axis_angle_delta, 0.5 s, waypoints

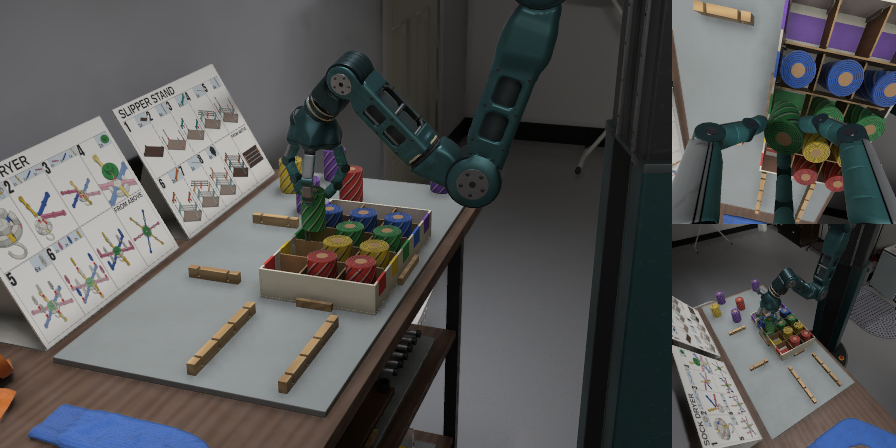R 442 -114 148, 7 -5 -100, -78 61 -8, 41, tips 0 -30 151, 24 14 151, -25 14 152. Base. Camera 341 1418 729, 4 -92 -39, -100 -3 -2

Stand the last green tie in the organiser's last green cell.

position: -0.5 -0.5 -1.7; rotation: -0.78 0.21 -0.59 0.9; gripper: 2.6; thumb: 0.0 0.6 -0.2; index: -0.8 -0.3 -0.3; middle: 1.0 -0.6 -0.4
base: 0.0 0.0 0.0
